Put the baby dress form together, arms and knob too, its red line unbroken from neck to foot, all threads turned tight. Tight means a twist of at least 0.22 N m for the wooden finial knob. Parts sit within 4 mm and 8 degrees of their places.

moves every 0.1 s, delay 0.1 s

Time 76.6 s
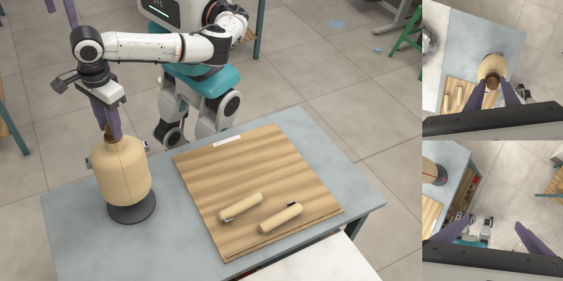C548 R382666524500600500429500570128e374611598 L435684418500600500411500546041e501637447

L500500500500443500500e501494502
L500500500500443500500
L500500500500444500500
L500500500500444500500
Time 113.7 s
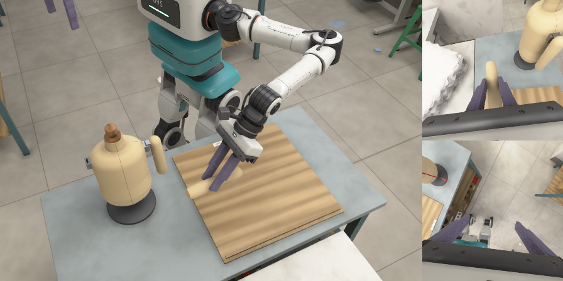C548 R382666524500600500429500570128e374611598 L493705394454582465458515589031e575659468

L448475494484514481500
L447476494484514480500e442519455
L447478494485514480500e433509460
L446480496487515479500
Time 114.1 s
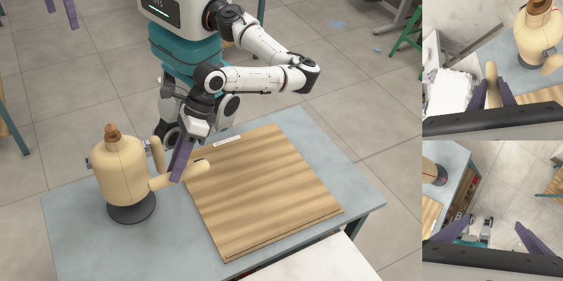C548 R382666524500600500429500570128e374611598 L470695391470583454486544589031e550667449

L444483497488515478500
L443485498488515478500
L443487499489515477500
L443491500490514477500
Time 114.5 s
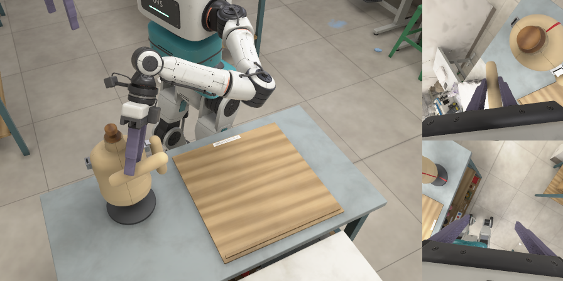C548 R382666524500600500429500570128e374611598 L445687390486582444523557578031e517663441

L442495502491514477500
L442500504491514476500
L444504506492514477500
L451511508494512479500
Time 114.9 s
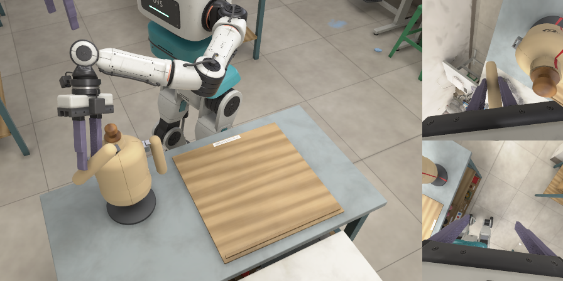C548 R382666524500600500429500570128e374611598 L417686391505575434563549561031e485656448

L459517510496511480500
L468523513496510481500
L476529516497509482500
L488537518498509482500
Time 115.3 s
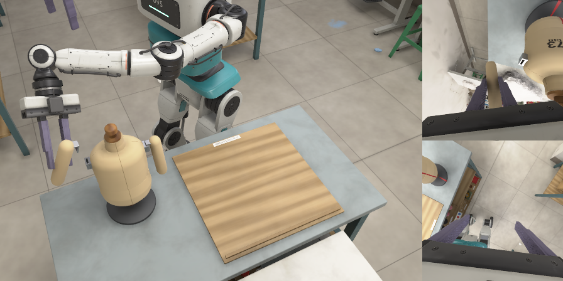C548 R382666524500600500429500570128e374611598 L404693396516568429581533549031e464658461

L498541521498508483500e491518507
L509543522499506486500e503516497
L516539520500504490500e509512490
L515530513e508507491
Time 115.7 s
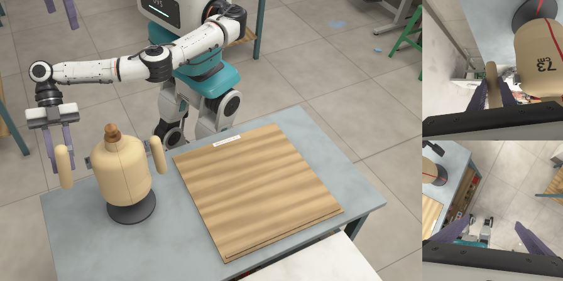C548 R382666524500600500429500570128e374611598 L404710405523561424591513539031e464665461

Re500500500 L509519507501500498500e505504496
L504509503
hold
hold
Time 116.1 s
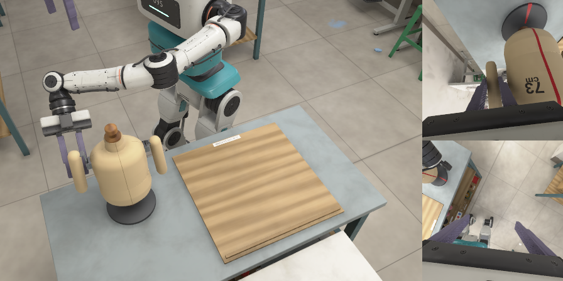C548 R382666524500600500429500570128e374611598 L408717407525561425592510538031e466666460

hold
L500501500
L500502500499500501500
L500504499
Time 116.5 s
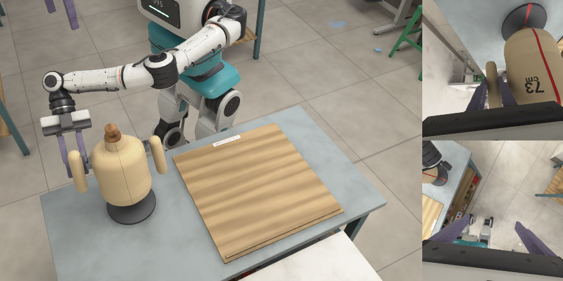C548 R382666524500600500429500570128e374611598 L408718407525561425592511538031e466666459

L500505499
L500506500
L500507501
L500510500
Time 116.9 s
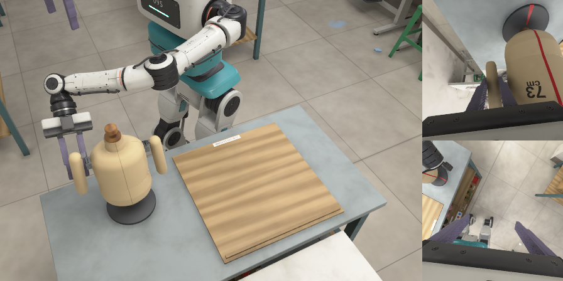C548 R382666524500600500429500570128e374611598 L408720407524561424592511538031e466667460

L500512500
L500510500
L500507500
hold
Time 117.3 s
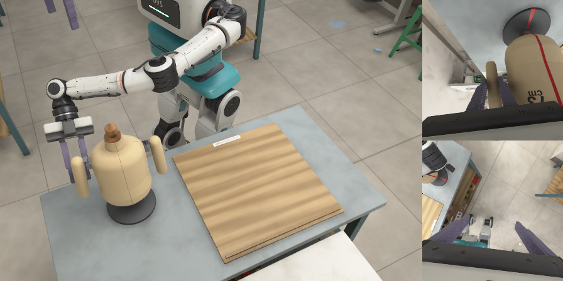C548 R382666524500600500429500570128e374611598 L408725407524561424592511538031e466670460

hold
hold
L500500500500500500516
hold
hold
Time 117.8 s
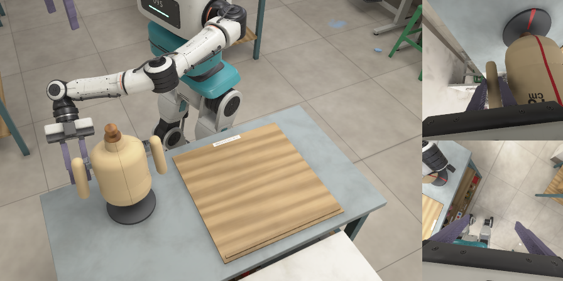C548 R382666524500600500429500570128e374611598 L408725407524561424592511538039e465670460

hold
hold
hold
L499498503
L498494508
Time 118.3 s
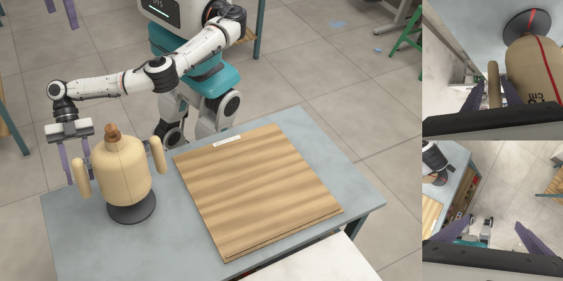C548 R382666524500600500429500570128e374611598 L408724408524560424592511538047e465670460

L495486516
L491477526
Re500500501 L490466532500500500523e490477509
L491457533e488465512
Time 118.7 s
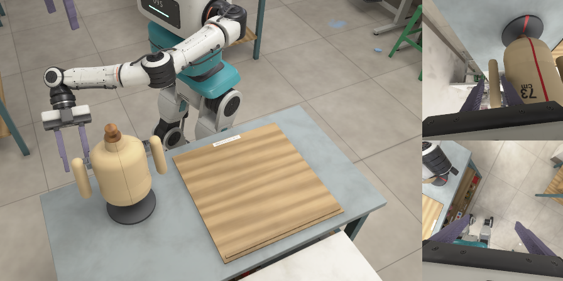C548 R382666524500600500429500570128e374611598 L405715418524561424592512538047e463663462

L492454530e490459515
L492458527e490459519
L493467522e492466519
L495477515e494476516
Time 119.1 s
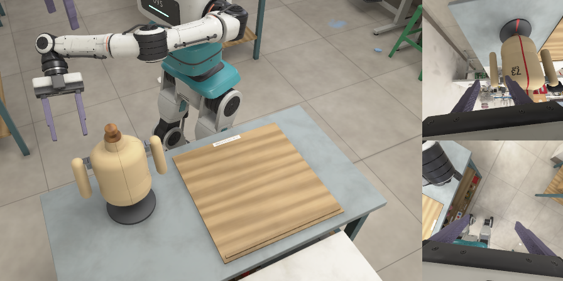C548 R382666525500600500429500570128e374611598 L401695431524560424592512538070e459646470

L497488507e495486511
Le498493505
hold
hold
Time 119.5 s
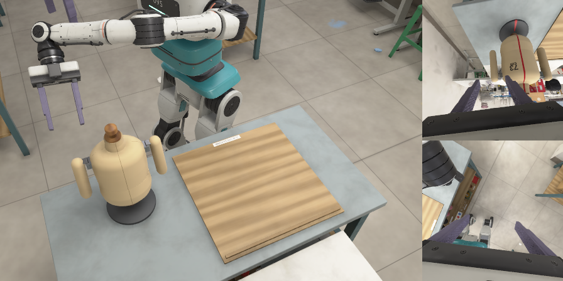C548 R382666524500600500429500570128e374611598 L400694432524561424592511538070e458642473

hold
hold
hold
hold
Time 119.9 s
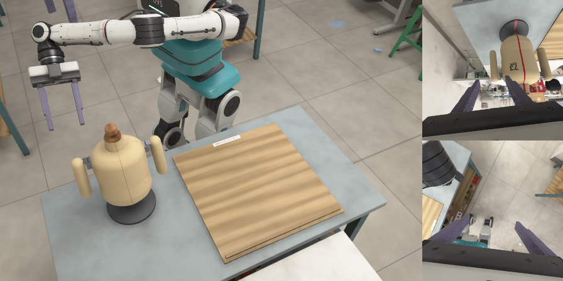C548 R382666524500600500429500570128e374611598 L400694432524561424592511538070e458642473

hold
hold
hold
hold
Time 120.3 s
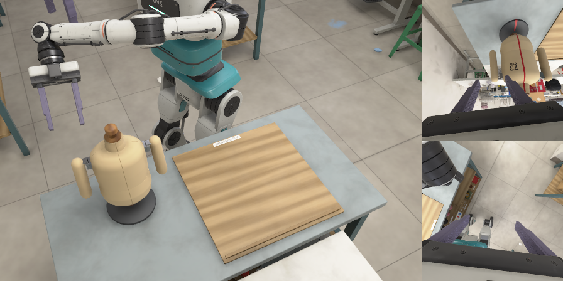C548 R382666524500600500429500570128e374611598 L400694432524561424592511538070e458642473

done
